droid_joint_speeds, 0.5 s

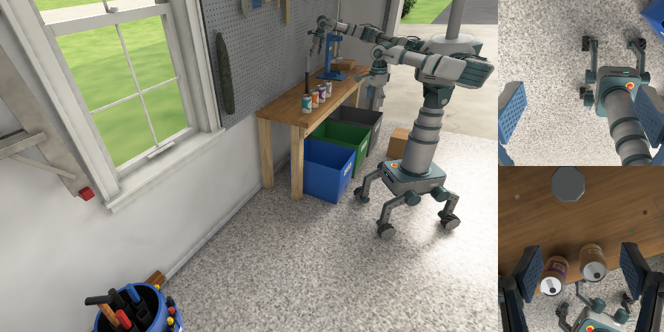R joints 117 72 -93 65 -103 99 -131, 493 -668 1025, 11 -22 -97, -86 -50 1, 72. L joints 118 48 -96 100 106 -98 52, 495 237 1019, 0 0 -100, 0 -100 0, 96. Torso joints 270. Base. Camera 1122 1362 1550, -2 -82 -57, -99 10 -9

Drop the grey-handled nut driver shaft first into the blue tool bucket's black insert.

[-0.23, -0.26, -0.02, -0.67, 0.06, -0.33, -0.34, 0.25, 0.00, 0.00, 0.00, 0.01, 0.00, 0.00, 0.00, 0.00, 0.000, 0.000, 0.000, 0.000]
